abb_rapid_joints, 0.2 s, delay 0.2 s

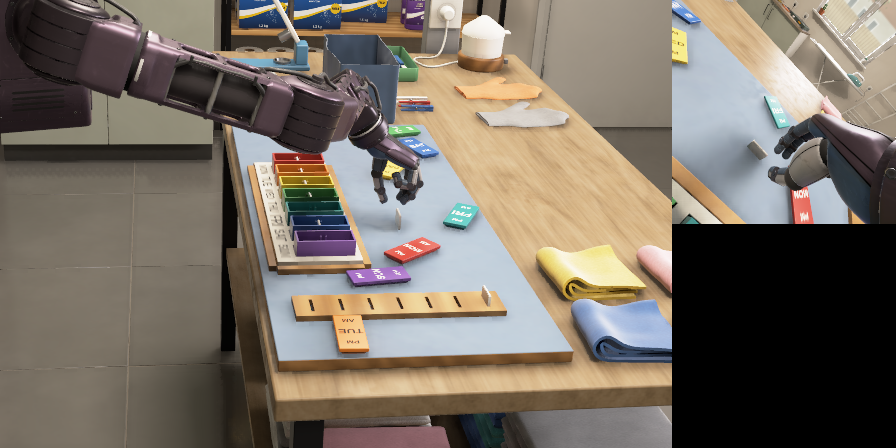R joints 71 17 -89 76 37 -70 79, 606 -17 84, -1 0 -100, 99 -16 -1, 17, tips 13 25 104, 20 53 105, 5 55 105, -8 34 55, -18 33 50. Torso joints 742. Base. Camera -170 -1494 773, 38 83 -41, 92 -40 5
MoveAbsJ [70.7,16.6,-89.4,75.5,36.9,-70.2,78.7], vmax, fine, tool0;
g_MoveTo 17.0;
Set_thumb [13.1,24.8,104.4];
Set_index [19.8,53.3,105.3];
Set_middle [5.4,55.5,105.4];
Set_ring [-8.4,33.9,55.5];
Set_little [-17.9,32.9,50.4];
Set_torso [742.4];
Set_base [0.0,0.0,0.0];

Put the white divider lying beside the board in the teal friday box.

MoveAbsJ [69.8,7.7,-88.1,61.1,35.4,-71.0,82.3], vmax, fine, tool0;
g_MoveTo 10.3;
Set_thumb [12.7,25.2,104.1];
Set_index [19.8,52.8,105.1];
Set_middle [4.4,53.9,105.1];
Set_ring [-8.4,33.9,55.9];
Set_little [-18.1,32.9,50.7];
Set_base [0.1,0.1,0.0];
